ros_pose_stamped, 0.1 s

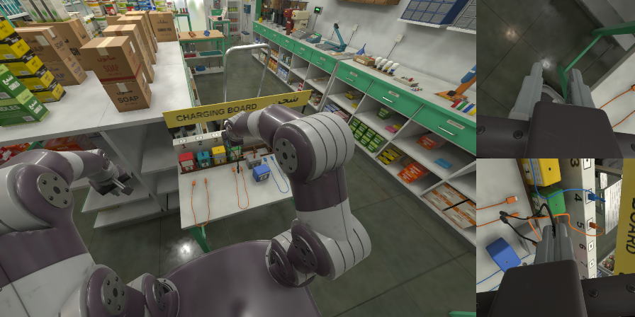R 534 -141 312, 62 0 -78, 78 0 62, 2. L 460 322 234, 26 18 -95, 56 -83 -1, 31. Base. Camera 17 -22 775, 64 -19 -74, -29 -96 0
right_pose: {position: {x: 0.5341, y: -0.1411, z: 0.3118}, orientation: {x: 0.665, y: 0.669, z: 0.234, w: 0.233}}
right_gripper: {position: 0.0023}
left_pose: {position: {x: 0.4602, y: 0.3224, z: 0.2335}, orientation: {x: -0.944, y: -0.287, z: -0.152, w: 0.050}}
left_gripper: {position: 0.0309}
base: {forward: 0.0000, left: 0.0000, turn_left: 0.000}

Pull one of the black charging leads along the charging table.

right_pose: {position: {x: 0.5348, y: -0.1409, z: 0.3144}, orientation: {x: 0.663, y: 0.670, z: 0.237, w: 0.237}}
right_gripper: {position: 0.0000}
left_pose: {position: {x: 0.4603, y: 0.3226, z: 0.2334}, orientation: {x: -0.944, y: -0.287, z: -0.152, w: 0.050}}
base: {forward: -0.0001, left: 0.0001, turn_left: 0.000}
